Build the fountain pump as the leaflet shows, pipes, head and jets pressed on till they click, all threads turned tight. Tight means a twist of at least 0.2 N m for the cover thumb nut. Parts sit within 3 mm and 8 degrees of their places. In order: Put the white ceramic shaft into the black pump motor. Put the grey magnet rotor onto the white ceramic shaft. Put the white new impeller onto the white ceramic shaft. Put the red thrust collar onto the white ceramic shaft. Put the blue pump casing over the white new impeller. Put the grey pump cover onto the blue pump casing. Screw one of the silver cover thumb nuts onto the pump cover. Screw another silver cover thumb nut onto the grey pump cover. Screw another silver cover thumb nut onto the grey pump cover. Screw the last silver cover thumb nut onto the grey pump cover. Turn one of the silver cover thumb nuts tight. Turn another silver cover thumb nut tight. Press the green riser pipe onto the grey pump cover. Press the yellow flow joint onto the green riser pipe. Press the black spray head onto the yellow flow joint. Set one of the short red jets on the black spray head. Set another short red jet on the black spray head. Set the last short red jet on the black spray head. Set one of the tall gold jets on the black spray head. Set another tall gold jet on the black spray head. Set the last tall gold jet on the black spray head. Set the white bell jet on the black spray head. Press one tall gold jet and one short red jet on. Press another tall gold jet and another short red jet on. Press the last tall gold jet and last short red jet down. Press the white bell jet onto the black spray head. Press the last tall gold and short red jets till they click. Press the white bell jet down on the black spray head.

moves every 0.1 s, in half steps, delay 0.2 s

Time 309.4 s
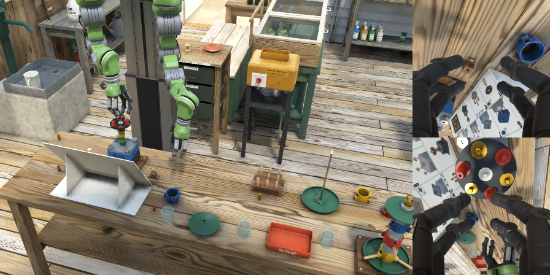C535 R401737634516598486552504585023t518480647i518520646m482519646r482480646e370711709 L468772610480598496518500402043t518530646i518470647m482471646r482530647e461722686

R378532517
R382534522
R382536527503500501500
R382536533
R383536537
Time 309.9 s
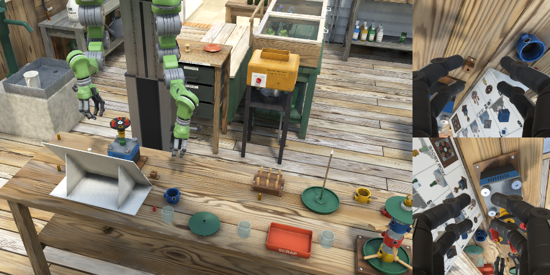C535 R365747640517598487552502586023t518480647i518520646m482519646r482480646e359715719 L468772610480598496518500402043t518530646i518470647m482471646r482530647e462722686

R385534540
R387534546503500501500
R387536550
R390536553
R394536558
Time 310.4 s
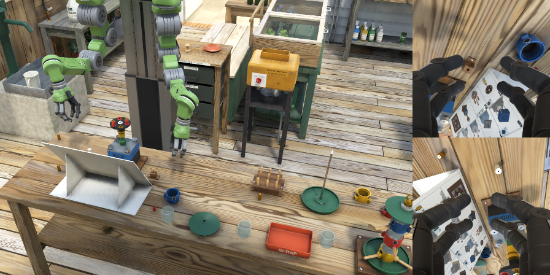C535 R337755651518598488552501586023t518480647i518520646m482519646r482480646e353717727 L468772610480598496518500402043t518530646i518470647m482471646r482530647e462722686

R395534560503500501500
R397534566
R401536566
R414540561
R432540552
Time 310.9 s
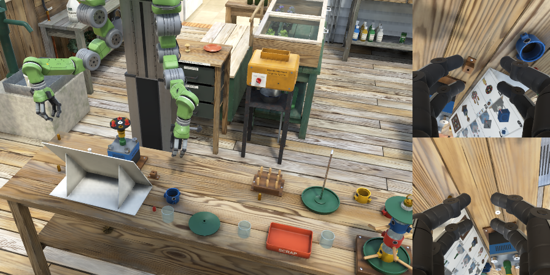C535 R309765667518598489552500586023t518480647i518520646m482519646r482480646e348718730 L468772610480598496518500402043t518530646i518470647m482471646r482530647e462722686

R454534537
R473528523502500499500
R487514511
R498504505501500502500
hold
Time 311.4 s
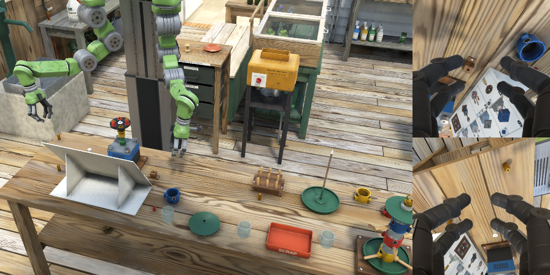C535 R297773676519598489552499586023t518480647i518520646m482519646r482480646e345720731 L468772610480598496518500402043t518530646i518470647m482471646r482530647e462722686

hold
hold
hold
R500498500
R502498499 L501500502
hold
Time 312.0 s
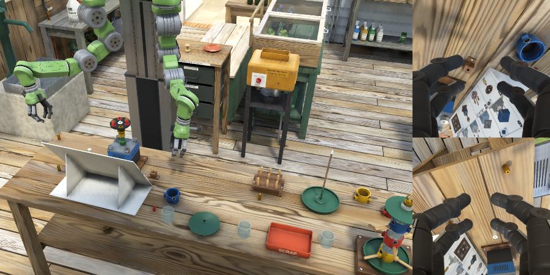C535 R297773676518598490552500586023t518480647i518520646m482519646r482480646e345720731 L468772610480598496518500402043t518530646i518470647m482471646r482530647e462722686

R501500502
hold
hold
B501503500
B504511500
B509522500
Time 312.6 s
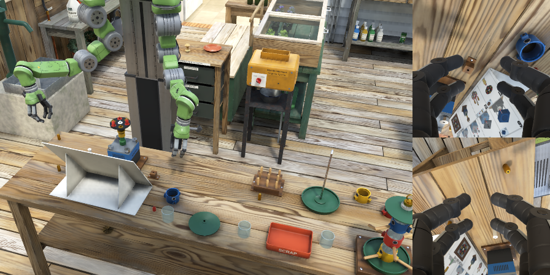C535 R297773676518598489552500586023t518480647i518520646m482519646r482480646e345720731 L468772610480598496518500402043t518530646i518470647m482471646r482530647e462722686

L507502497500500500500 B513533500
B517543500
B520551500
B522555500
B522557500
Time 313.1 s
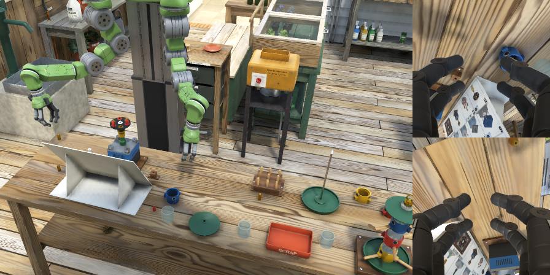C535 R314773663518598489552500586023t518480647i518520646m482519646r482480646e362720718 L484772597480598496518500402043t518530646i518470647m482471646r482530647e478722673

B522556500
B521554500
B519548500
B516541500
B512531500
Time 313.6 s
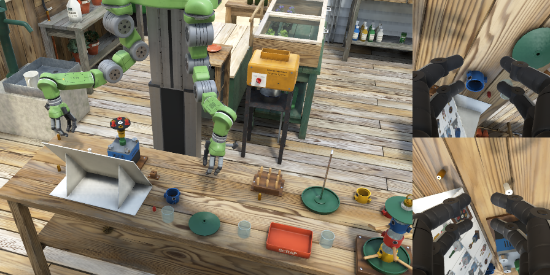C535 R339773643518598490552500586023t518480647i518520646m482519646r482480646e387720699 L510772577480598496518500402043t518530646i518470647m482471646r482530647e503722654

B508520500
B503508500
hold
hold
hold
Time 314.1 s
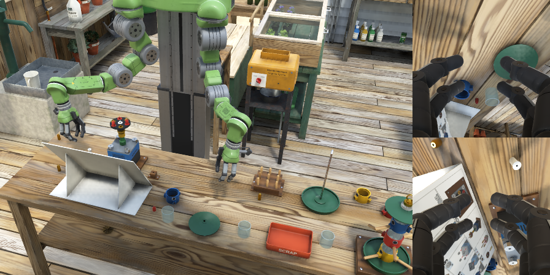C535 R347773637518598489552500586023t518480647i518520646m482519646r482480646e395720693 L518772572480598496518500402043t518530646i518470647m482471646r482530647e511722648

hold
hold
hold
hold
hold
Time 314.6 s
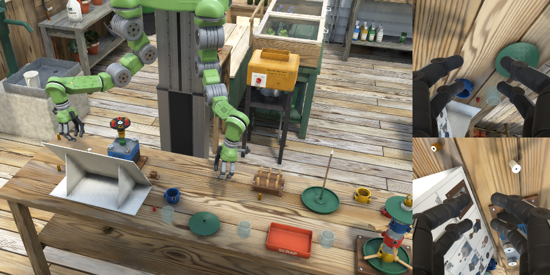C535 R347773637518598490552500586023t518480647i518520646m482519646r482480646e395720693 L518772571480598496518500402043t518530646i518470647m482471646r482530647e511722648

hold
Rt500497500i500503500m500503500r500497500 L478504500500504500500
Rt500492500i500508500m500508500r500492500 L455512496500508500500
Rt500490500i500510500m500510500r500490500 L428518491500512500500
Rt500493500 L407524487500516500500
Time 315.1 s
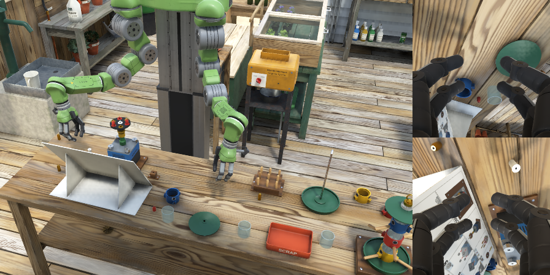C535 R347773637518598489552500586029t518477647i518522646m482522646r482477646e395720693 L513773571480598497515500401043t518530646i518470647m482471646r482530647e510722648

L392528486500520500500
L383530485498520501500
L378530485498520501500
L376532486498522501500
L379532487498522501500
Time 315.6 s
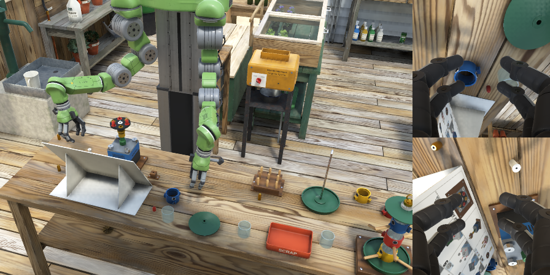C535 R347773637518598490552500586044t518470647i518530646m482530646r482470646e395720693 L483781567481598501498500400043t518530646i518470647m482471646r482530647e501725643

L378532485499522503500
L380536484499520503500
L387544486498518501500
L413558491498516501500
L442566495499510503500
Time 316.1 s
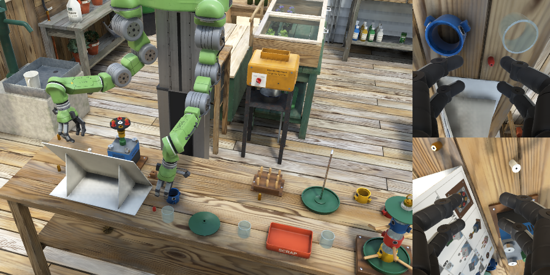C535 R347773637518598490552500586044t518470647i518530646m482530646r482470646e395720693 L448793562482598505476501403043t518530646i518470647m482471646r482530647e488724632

L466556496499506503500
L482538498
L494518500
hold
L503498501
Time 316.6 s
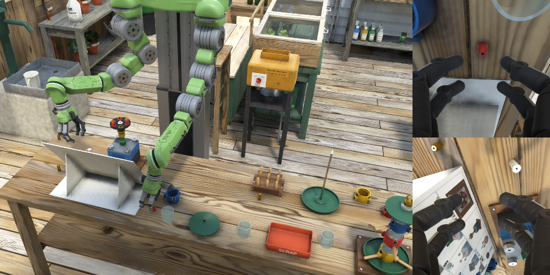C535 R347773637518598489552500586044t518470647i518530646m482530646r482470646e395720693 L441805562481598506472501404043t518530646i518470647m482471646r482530647e482723627

hold
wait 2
R503498501 L504498500
R504498500
hold
hold
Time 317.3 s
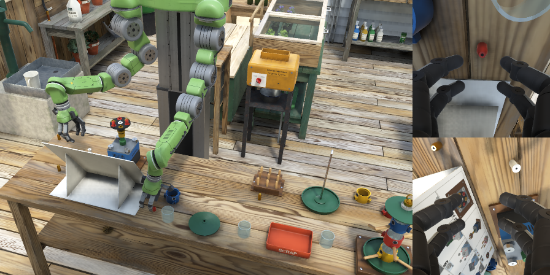C535 R347773637518598490552500586044t518470647i518530646m482530646r482470646e395720693 L441805561481598505472500404043t518530646i518470647m482471646r482530647e483723627

hold
L503516501t500495500i500506500m500505500r500494500
L503532501t500490500i500511500m500511500r500489500
L503530501t500489500i500512500m500511500r500488500
L503516501t500489500i500512500m500512500r500488500
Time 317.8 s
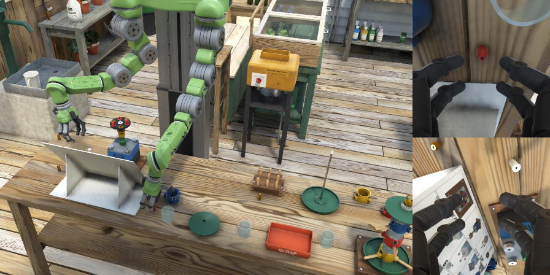C535 R347773637518598489552500586044t518470647i518530646m482530646r482470646e395721693 L441808561481598506472500404033t518525646i518475647m482475646r482525647e482724626

L503506503t500497500i500502499m500502500r500498499
Lt500496499i500507498m500507498r500493498
L501498502t500499500i500503500m500502500r500497500
Lt500496501i500503501m500504501r500497501
Lt500501501i500498501m500503501r500498501
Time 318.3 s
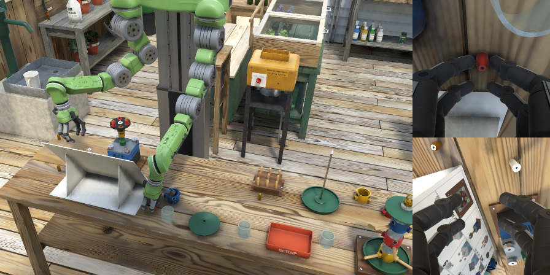C535 R347773637518598489552500586044t518470647i518530646m482530646r482470646e395721693 L441811561481598505472500404013t518516646i518486646m482486646r482513646e482724625

L503496501t500499499i500503499m500502499r500497499
L503478501t500496497i500509496m500506496r500493496
L501454504t500489496i500516494m500513494r500486494
L500426504m500511496r500489496
L500404506
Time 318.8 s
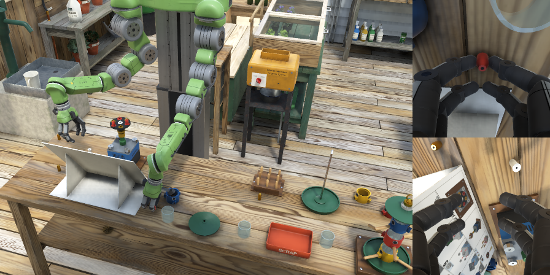C535 R347773637518598490552500586044t518470647i518530646m482530646r482470646e395721693 L441806561481598505472500404010t518514646i518488646m482493643r482506644e483724627

L498386507
L498378507
L498372505
L498374505
L498374505
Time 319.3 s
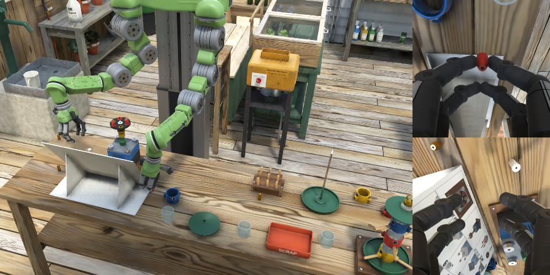C535 R347773637518598489552500586044t518470647i518530646m482530646r482470646e395721693 L441776563481598504473499404010t518514646i518488646m482494644r482506644e484719631

L498374507
Re499498498 L496372512e488462481
Re499500498 L491380521502498499500e487454490
L472416554502494499500
L453456589502494499500
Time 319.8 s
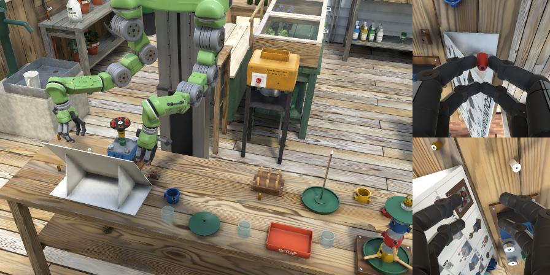C535 R347773637518598490552500586044t518470647i518530646m482530646r482470646e395721693 L439743565481598504473499404010t518514646i518488646m482494644r482506644e482707629

L444484610502492499500
L443490612500490500500
L443496612502490499500
L442498610503492501500
L442498610503492501500
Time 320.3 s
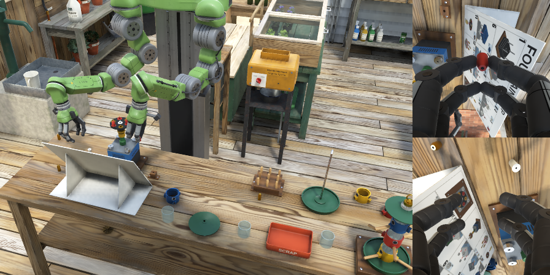C535 R347773637518598489552500586044t518470647i518530646m482530646r482470646e395720693 L425736593481598502482499402010t518514646i518488646m482494644r482506644e480709645

L443496612502490499500
L443496612502490499500
L443498612503492501500
L443500612503492501500
L446506609502490499500
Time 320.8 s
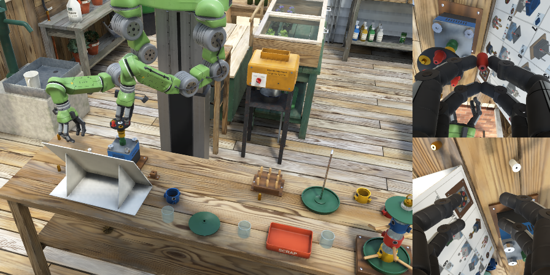C535 R347773637518598490552500586044t518470647i518530646m482530646r482470646e395720693 L409735623480598501490499400010t518514646i518488646m482494644r482506644e476713658

L453522593500492500500
L462536575501494502500
L476534550
L488526530503498501500
L497514514
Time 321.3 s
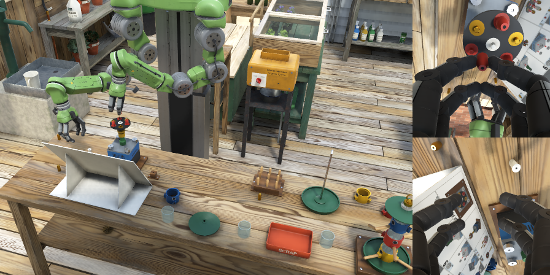C535 R347773637518598489552500586044t518470647i518530646m482530646r482470646e395721693 L397742645481598500497499400010t518514646i518488646m482494644r482506644e471720666

hold
hold
hold
L503504501499500503500
L503508501500500504500
L503510501
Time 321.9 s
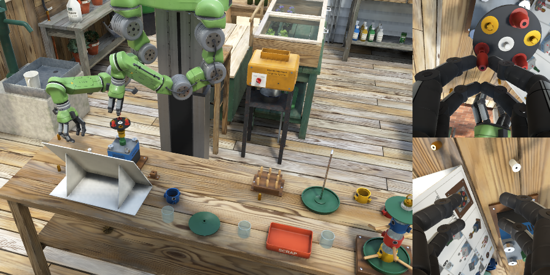C535 R347773637518598489552500586044t518470647i518530646m482530646r482470646e395720693 L396744647480598500497500400010t518514646i518488646m482494644r482506644e471723666

L503510501e505504502
L503510501e505500502
L503512501e505502502
L503512503e505504502
L503508503e504502500
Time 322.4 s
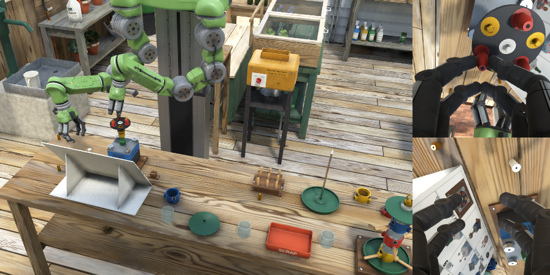C535 R347773637518598490552500586044t518470647i518530646m482530646r482470646e395720693 L396747647479598500497500400010t518514646i518488646m482494644r482506644e473725667

L503504501e503502501
L503504501e501502502
Le501502502
L503500501
hold
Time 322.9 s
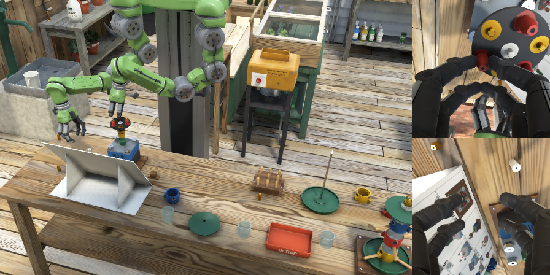C535 R347773637518598489552500586044t518470647i518530646m482530646r482470646e395720693 L396749647479598500497500400009t518514646i518488646m482494644r482506644e474725667

hold
L503498501t500495499i500507498m500503499r500496499
Lt500501500i500501500m500501500r500499500
L503498501i500499500m500499500r500501500
R499500503 Lt500501500i500499500m500498500r500502500
R486510508500496500500 Lt500502500i500498500m500498500r500502500
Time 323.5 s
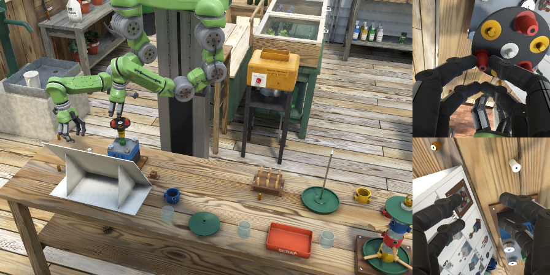C535 R347773637518598489552500586044t518470647i518530646m482530646r482470646e395720693 L396749647479598500497500400012t518515647i518487647m482493645r482506645e473725667

R469522514500494500500 Lt500503500i500497500m500497500r500503500
R450542515500488500500 L501496502t500505500i500494500m500492501r500509501
R435560510501484502500 L501492502t500503499m500491501r500510501
R435576487499480503500 L503474501t500501500
R446584461499478503500 L509456496m500495501r500505501
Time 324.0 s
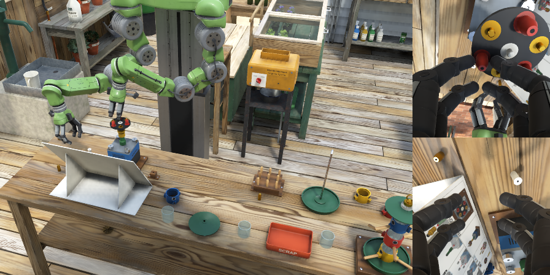C535 R338780639519598491546499589044t518470647i518530646m482530646r482470646e387722689 L396748647479598500498500400021t518520647i518482647m482487645r482513645e473725667

R469574443499480503500 L535448480
R490556435500484504500 L565452462
R503536447498490505500 L593476447
R508520465497494503500 L609506438
R506508483 L611528438r500501500
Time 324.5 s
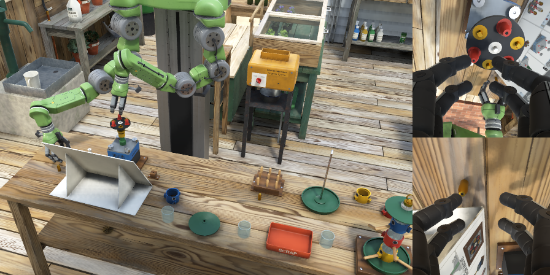C535 R328800627520598495529499596044t518470647i518530646m482530646r482470646e375723677 L404737641478598500497500400024t518520647i518480647m482481646r482519646e481718666

L607542439
L603554439
L599562440
R501500502 L599564440
L601562439
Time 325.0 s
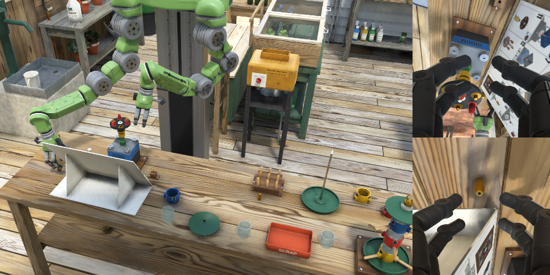C535 R328802624519598494528500596044t518470647i518530646m482530646r482470646e374723675 L433747623478597501497500400024t518520647i518480647m482481646r482520646e497724670

L603562439
L600562442
L587560449
L574556458
L551544472
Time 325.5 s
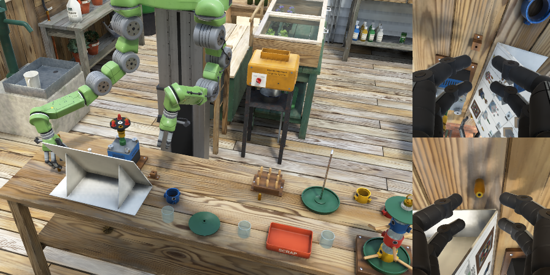C535 R328802624519598494528500596044t518470647i518530646m482530646r482470646e374723675 L461766606478598501497501400024t518520647i518480647m482481646r482520646e502730672

L532530483
L516516492
hold
Le504464511
Le502462512
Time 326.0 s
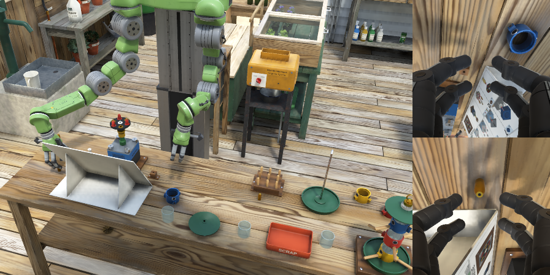C535 R328802624519598494528500596044t518470647i518530646m482530646r482470646e374723676 L469773601478598501497500400024t518520647i518480647m482481646r482520646e503732672

hold
hold
R502516499t500503500i500497500m500498500r500502500 L522504496500492500500t500503500i500498500m500497500r500502500
R501530497t500508500i500492500m500492500r500508500 L548510490500482500500t500508500i500492500m500491500r500508500
R501526497t500512500i500488500m500489500r500511500 L573518483500470500500t500510500i500490500m500490500r500510500
R502514499501500502500t500512500i500488500m500489500r500511500 L594522476500462500500t500507500
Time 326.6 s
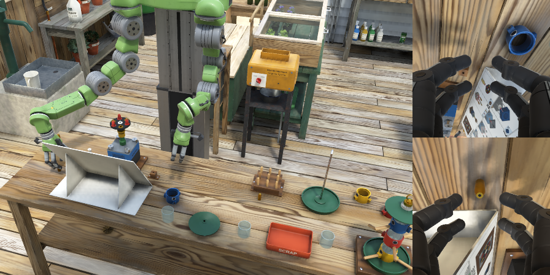C535 R328806623520598494528500596038t518473647i518527646m482528646r482472646e373724675 L473774600479598499504500400030t518523647i518477647m482477646r482523646e503732673

R503506501t500511500i500488500m500488500r500512500 L609524471500456500500r500504500
Rt500505500i500495500m500494500r500507500 L617528470499452498500r500501500
Rt500504500i500495500m500495500r500505500 L621528468499450498500
Rt500502499i500497499m500498499r500502499 L623528467499450498500
Rt500506498i500492497m500494498r500506498 L621528468499452496500
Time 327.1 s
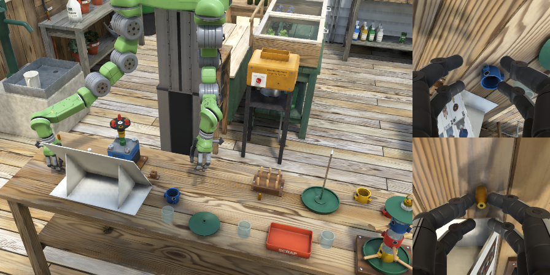C535 R328808623519598495528500596013t518486647i518515647m482514646r482486646e373724674 L499780592480598492540501408044t518530647i518470647m482470646r482530647e504735672

R503496501t500509496i500487494m500490495r500510495 L621528468500450496500
R501478504t500510496i500486494m500490496r500510496 L620528466501450497500
R502456506t500510496i500486494m500492497r500507497 L620528466499450498500
R500428511i500486495 L623528467499450498500
R499406515 L619530469499452498500
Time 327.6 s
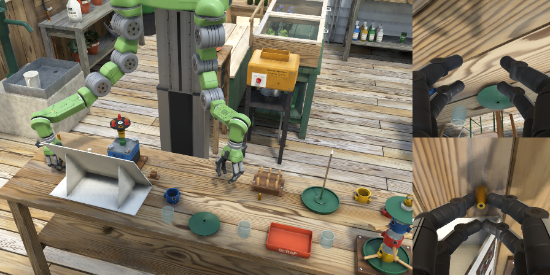C535 R328803624519598495528500596009t518488647i518513646m482506643r482494643e374723675 L534789582487598484579501439044t518530647i518470647m482470646r482530647e511737661

R498392518m500495498 L601536474499458496500
R499386524 L579544478500466496500
R499386535 L551540487501478497500
R504400548 L527530492499488498500
R532440565 L510516498
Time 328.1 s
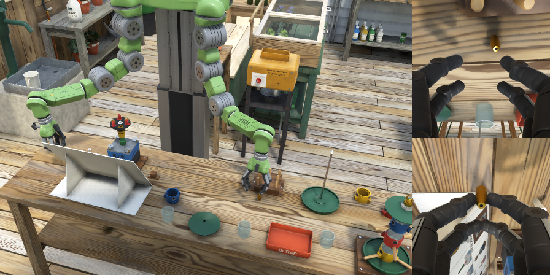C535 R328778628518598494528501596009t518488647i518513647m482506644r482494643e378716680 L558799575493598482595501468044t518530647i518470647m482470646r482530647e521736651

R559482574 L503502501
R575512550 L501498502
R578526519
R560526500
R536520494
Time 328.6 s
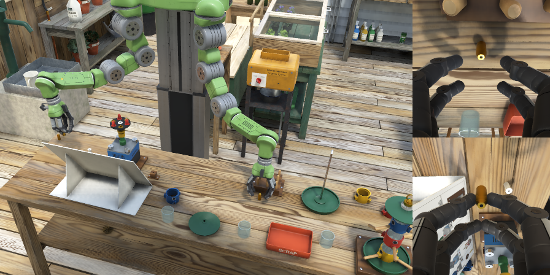C535 R343770642518598494528501596009t518488647i518513647m482506644r482494643e393717692 L560802575494598481596500472044t518530647i518470647m482470646r482530647e521736651

R516512498
hold
hold
hold
R501498502
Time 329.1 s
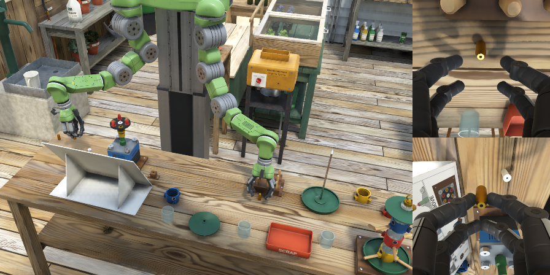C535 R348773641519598495528500596009t518488647i518513647m482506644r482494643e396718693 L560802574495598481596500472044t518530647i518470647m482470646r482530647e521736651

hold
R500500500
L499500503
hold
L499498503
